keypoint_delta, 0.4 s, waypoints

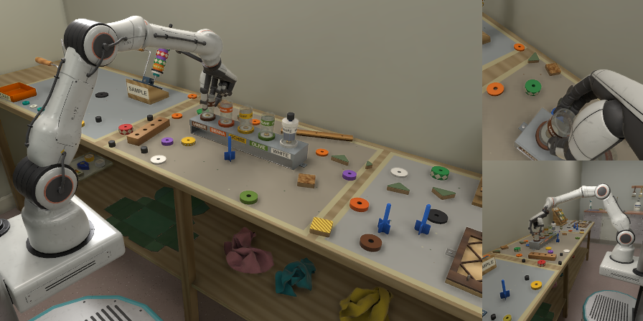R -114 592 1452, -19 98 4, 44 5 90, 36, tips 21 36 176, 34 94 178, 8 93 176, -15 61 80, -31 60 73. Base. Camera 1518, 0 50 86, 100 -1 0

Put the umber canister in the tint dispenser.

R489511499519503513506500486t503536489i497480494m500486495r500500499l501500500 B500500500
